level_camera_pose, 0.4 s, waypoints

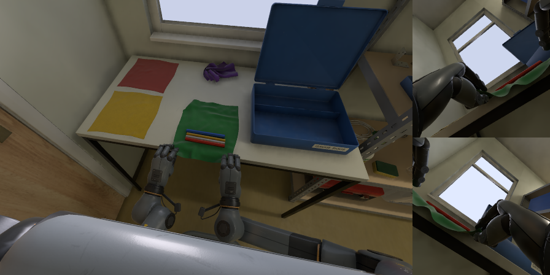R 72 575 290, 9 40 91, 3 -92 40, 7, tips 17 32 124, 24 54 126, 6 56 125, -14 58 121. L -118 574 322, 22 41 89, -10 91 -39, 7, tips 17 -33 124, 24 -55 125, 6 -58 125, -14 -58 121. Base. Head 10 56. Camera 1396, 0 83 56, 100 0 0
R518644322509540591503408540007t500500500i500500500m500500500r500500500 L470644330522541589490591461007t500500500i500500500m500500500r500500500 B500500500 E500500

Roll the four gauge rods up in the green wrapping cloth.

R518645322509539592503408539000t500509500i499493499m500492499r500491500 L470645330522542588490591460000t500491500i500508499m500510500r500508500 B500500499 E498501
